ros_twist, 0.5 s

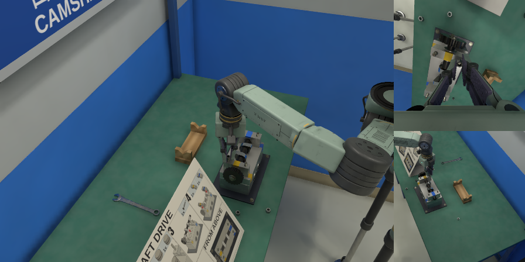R 634 165 156, 1 0 -100, 94 33 1, 11. Base. Camera 418 909 945, 29 -68 -67, -93 -37 -3

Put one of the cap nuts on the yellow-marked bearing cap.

twist: {linear: {x: -0.001, y: 0.000, z: -0.008}, angular: {x: 0.00, y: 0.00, z: -0.40}}
gripper: {position: 0.000}
cmd_vel: {linear: {x: 0.000, y: 0.000}, angular: {z: 0.000}}
